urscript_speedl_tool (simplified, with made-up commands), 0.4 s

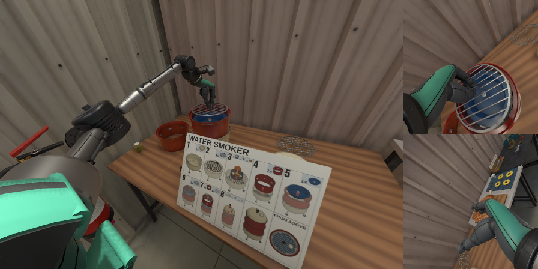R 550 46 0, 10 16 98, 98 18 -12, 96, tips 15 -12 123, 21 106 124, 4 106 125, -13 107 122, -28 104 102. L 9 248 620, 0 100 0, -63 0 -78, 0, tips 15 -41 124, 24 -53 125, 7 -54 125, -10 -43 56, -22 -42 51. Base. Head 35 26. Camera 526, -6 56 83, 99 10 0

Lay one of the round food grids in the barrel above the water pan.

right: speedl(in_tool([0.000, 0.000, 0.000, 0.00, 0.00, 0.00]), a=5)
right: rq_move(0)
right: set_thumb([0.000, 0.000, 0.000])
right: set_index([0.000, 0.000, 0.000])
right: set_middle([0.000, 0.000, 0.000])
right: set_ring([0.000, 0.000, 0.000])
right: set_little([0.000, 0.000, 0.000])
left: speedl(in_tool([-0.003, -0.001, 0.010, 0.03, -0.01, -0.01]), a=5)
left: rq_move(255)
left: set_thumb([0.000, 0.000, 0.000])
left: set_index([0.000, 0.000, 0.000])
left: set_middle([0.000, 0.000, 0.000])
left: set_ring([0.000, 0.000, 0.000])
left: set_little([0.000, 0.000, 0.000])
set_base([0.000, 0.000, 0.000])
set_head([0.00, 0.00])
